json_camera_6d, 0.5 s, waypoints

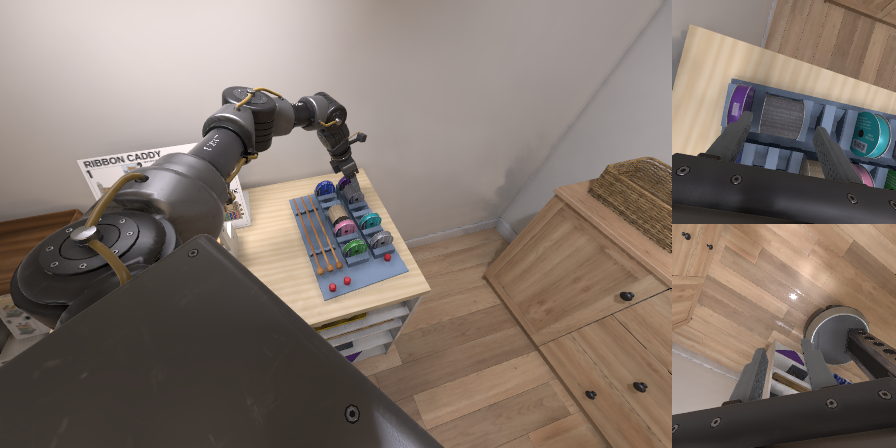R 572 283 276, 0 64 77, -49 67 -56, 40. L 58 -154 897, 32 52 79, 34 72 -61, 72. Base. Head 40 50. Camera 707, 0 -64 -77
{"right": {"position": [0.572, 0.283, 0.276], "rotation": [0.872, 0.373, -0.318, -0.490, 0.669, -0.560], "gripper": 0.040}, "left": {"position": [0.058, -0.154, 0.897], "rotation": [0.883, -0.467, -0.051, 0.344, 0.717, -0.606], "gripper": 0.072}, "base": [0.000, 0.000, 0.000], "head": [0.697, 0.873]}

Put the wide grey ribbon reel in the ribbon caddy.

{"right": {"position": [0.572, 0.283, 0.276], "rotation": [0.872, 0.373, -0.318, -0.490, 0.668, -0.560], "gripper": 0.040}, "left": {"position": [0.058, -0.125, 0.932], "rotation": [0.882, -0.468, -0.051, 0.345, 0.717, -0.605], "gripper": 0.072}, "base": [0.000, 0.000, 0.000], "head": [0.695, 0.873]}
